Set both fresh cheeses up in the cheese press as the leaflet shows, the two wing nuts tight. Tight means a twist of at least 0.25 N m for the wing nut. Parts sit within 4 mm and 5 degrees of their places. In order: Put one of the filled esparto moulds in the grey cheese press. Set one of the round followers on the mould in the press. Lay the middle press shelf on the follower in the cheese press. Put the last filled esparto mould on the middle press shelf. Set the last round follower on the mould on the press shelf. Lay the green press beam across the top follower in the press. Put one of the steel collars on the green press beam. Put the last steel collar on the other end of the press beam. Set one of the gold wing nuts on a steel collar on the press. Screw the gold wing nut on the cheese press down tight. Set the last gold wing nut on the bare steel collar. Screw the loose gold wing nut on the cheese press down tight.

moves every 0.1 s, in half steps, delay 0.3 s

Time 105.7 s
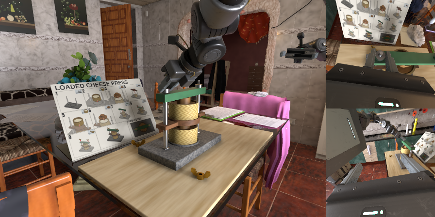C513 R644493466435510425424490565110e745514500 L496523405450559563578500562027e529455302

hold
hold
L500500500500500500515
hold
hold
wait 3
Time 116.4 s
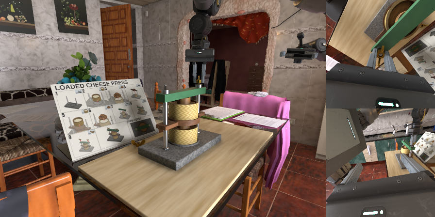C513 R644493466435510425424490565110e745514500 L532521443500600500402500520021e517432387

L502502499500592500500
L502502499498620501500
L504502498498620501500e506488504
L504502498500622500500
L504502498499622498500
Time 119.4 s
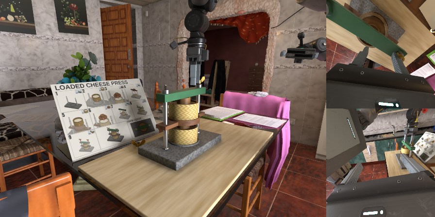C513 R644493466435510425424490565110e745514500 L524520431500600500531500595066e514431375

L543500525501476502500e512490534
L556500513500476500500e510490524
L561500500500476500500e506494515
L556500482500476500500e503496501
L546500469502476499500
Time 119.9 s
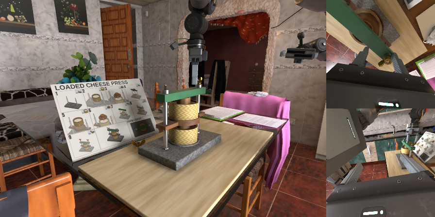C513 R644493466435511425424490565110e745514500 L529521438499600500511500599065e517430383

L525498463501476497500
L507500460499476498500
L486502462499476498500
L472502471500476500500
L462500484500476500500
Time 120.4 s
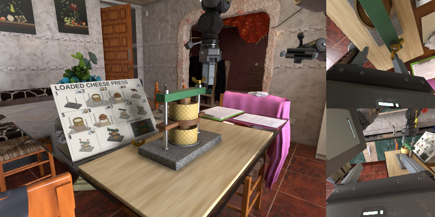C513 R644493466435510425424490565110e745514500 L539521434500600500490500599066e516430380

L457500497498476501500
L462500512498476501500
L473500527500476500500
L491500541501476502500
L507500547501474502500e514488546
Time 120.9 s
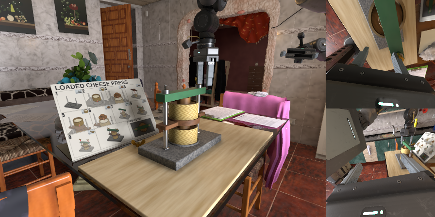C513 R644493466434510425424490565110e745514500 L532521429500600500470500595066e514433374

L526500545501476502500
L541500539500476500500
L551500528500476500500
L555500516502476499500
L550500496502478499500
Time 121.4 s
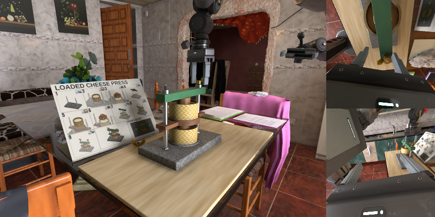C513 R644493466435510425424490565110e745514500 L533521438499600499450500587065e517431385

L539500483500478500500
L523500483500486500500
L509500490
hold
hold
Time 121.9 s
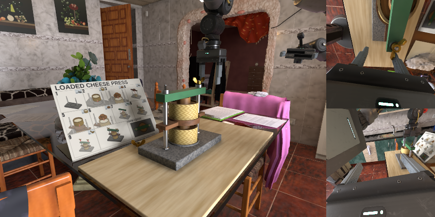C513 R644493466435510425424490565110e745514500 L544521439499600500434500575066e518431389

hold
hold
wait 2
L498500496
hold
hold
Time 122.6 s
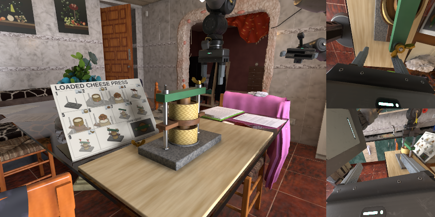C513 R644493466435510425424490565110e745514500 L544521439500600500434500575066e518431388

hold
hold
L499500483500490500500
L497500468500480500500
L487500460500474500500
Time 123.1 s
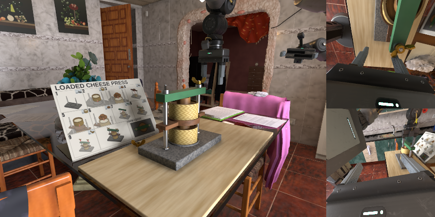C513 R644493466435510425424490565110e745514500 L544521439500600500434500575066e518431388

L476500465500474500500
L466500478500476500500e492502466
L460500493500476500500
L464500513500476500500
L474500531500474500500
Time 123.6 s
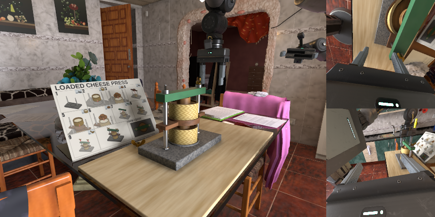C513 R644493466435510425424490565110e745514500 L541521431500600500421500561066e515432380

L487502545498474501500
L499502553500476500500
L517502554500476500500
L530500550500476500500
L541500539500476500500
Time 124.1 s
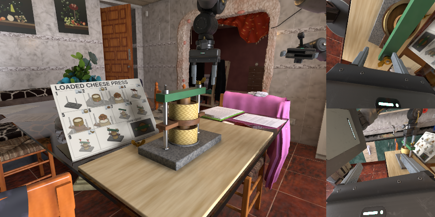C513 R644493466435510425424490565110e745514500 L535521438500600499410500543065e516432385

L545500524501478502500
L542500501502478499500
L536498482502478499500e502492499
L522498466502476499500
L510500458500476500500
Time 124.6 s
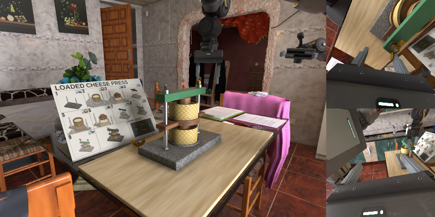C513 R644493466435510425424490565110e745514500 L544522446499600499403499524067e520432394

L494500457500476500500
L480500463500476500500
L468500477499476498500
L462502493497474499500
L461502515498474501500
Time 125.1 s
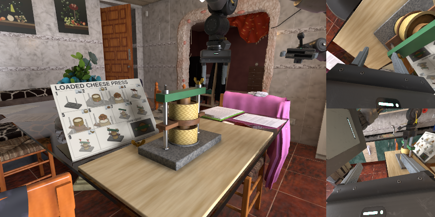C513 R644493466434510425424490565110e745514500 L545522438499600500400499504066e517432388

L463502531501474502500
L472500547500476500500
L484500555500476500500
L500500556500476500500e521494550
L508500549501478502500
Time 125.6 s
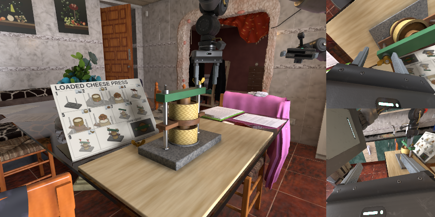C513 R644493466434510425424490565110e745514500 L537522442500600500402500482065e516434388

L490498502
L468496455502496499500
L466496447
L484498472
hold
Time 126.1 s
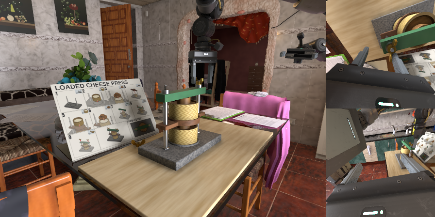C513 R645493467435510425424490565110e745514500 L534522446500600499405499468066e517434390

hold
hold
hold
L498500494
L496500495
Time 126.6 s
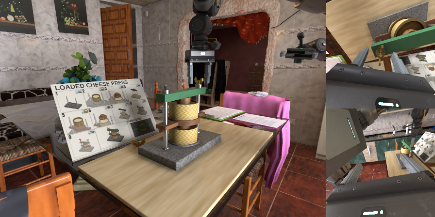C513 R644493467434510425424490565110e745514500 L532521443500600500405500468066e516434387

hold
hold
hold
hold
hold
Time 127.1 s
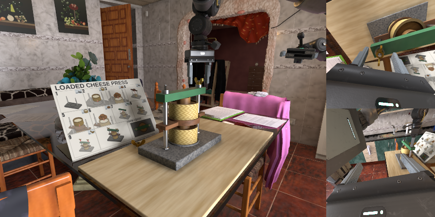C513 R644493466435510425424490565110e745514500 L532521443500600500405500468066e516434386

L499500498500500500460
L502500499500500500460
L502500499500500500460
hold
hold
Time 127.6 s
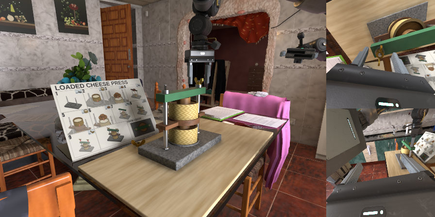C513 R644493466435510425424490565110e745514500 L532521442500600500405500468066e516434386

hold
L500500500500500500460
L500498500500500500460
hold
hold
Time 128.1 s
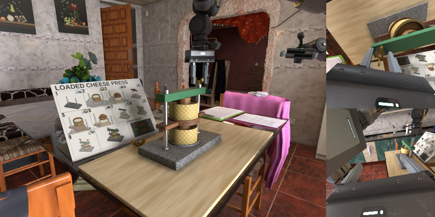C513 R644493466435510425424490565110e745514500 L532521442500600500405500468026e516434386

L498498501501520502500
L498498501501558502500e505490502
L498498501500590500500
L500498500500604500500
L500498500500606500500e505488502
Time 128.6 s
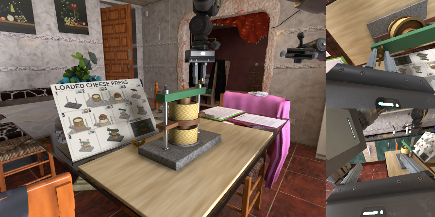C513 R644493466435510425424490565110e745514500 L532521442500600500401500483021e516434386

L502498499500606500500
L502498499500606500500
L502498499500606500500
L504498498500606500500e506488504
L504498498498606501500
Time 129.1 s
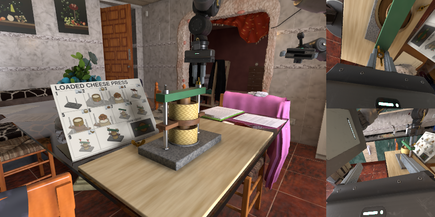C513 R644493466435510425424490565110e745514500 L532521442500600500425500566020e517431387

L506498498498584501500
L503498497500548500500
hold
hold
hold
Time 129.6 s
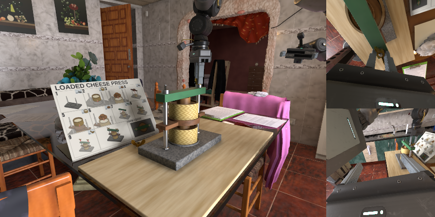C513 R644493466435510425424490565110e745514500 L532521443499600500488500599023e518430387

L501498497499504498521
hold
hold
hold
hold
hold
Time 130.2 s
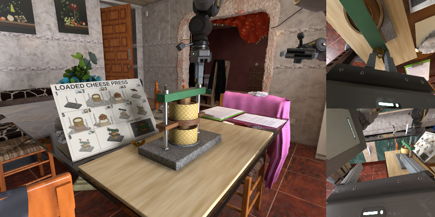C513 R644493466435510425424490565110e745514500 L532521443500600500489500599035e518430387

hold
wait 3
L503500501
L503500503
hold
hold
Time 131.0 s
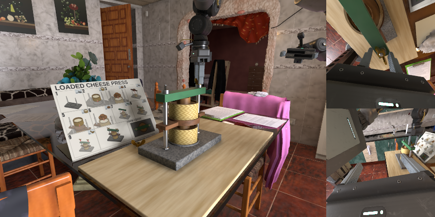C513 R644493466435510425424490565110e745514500 L532521442500600500490500600044e518430387

hold
L499484498
L501466497
L510450489
L522446475e510464474
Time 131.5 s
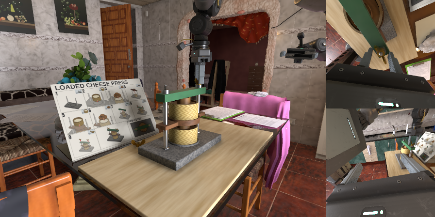C513 R644493466435510425424490565110e745514500 L532520443500600500490500600044e518429387

L532456462
L538470453
L537486454
L528494464
L517498479
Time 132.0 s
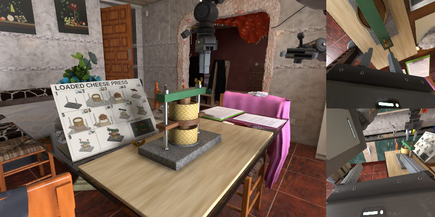C513 R644493466435510425424490565110e745514500 L538510436500600500490500599044e519423380

hold
L502500499
hold
hold
B500500496
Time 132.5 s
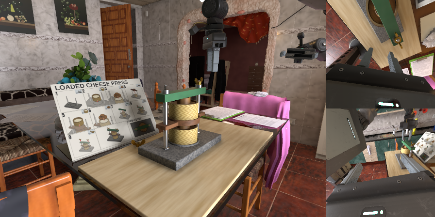C513 R644493466435510425424490565110e745514500 L542509432500600500490500599044e519422377

B500500484
B500500466
L503498503 B500500449
R506500504 B500500437
R505500502 L504498505 B500500431
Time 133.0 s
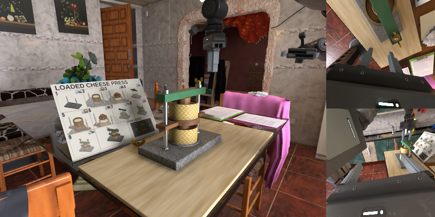C513 R648493467431511428427490568110e751514497 L544509437500600500494500600044e519422384

B500500431
B499500438
B499500447
L498500496 B499500463
B499500480
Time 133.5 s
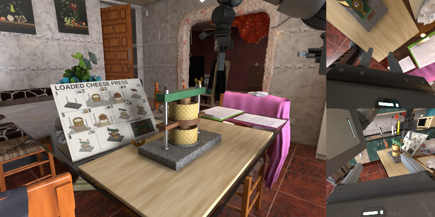C513 R670493470416510446445490583110e776514474 L562509465500600500518500598044e525422419

hold
R495500498 L495500498
hold
L499500498
hold
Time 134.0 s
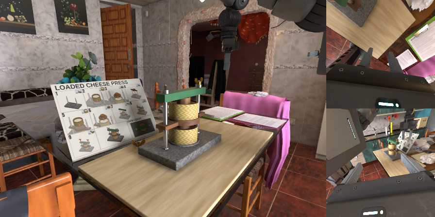C513 R676493469413510452451490587110e783514466 L568509472500600500525500597044e528422429

hold
hold
hold
R500498500 L500498500
R500488500e500488500 L500488500e500488500
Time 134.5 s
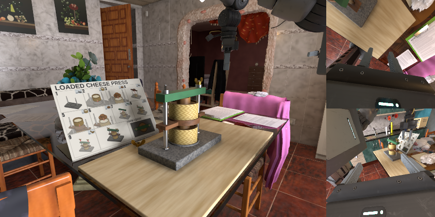C513 R676493468413510452451490587110e783514466 L568509471500600500525500597044e528422428

R500470500e500470500 L500470500e500470500
R500454500e500456500 L500454500e499454498
R499444498e499450503 L499444498e501448497
R499444498e499450503 L499444498e501450497
R500448500e501450502 L500448500e500452500
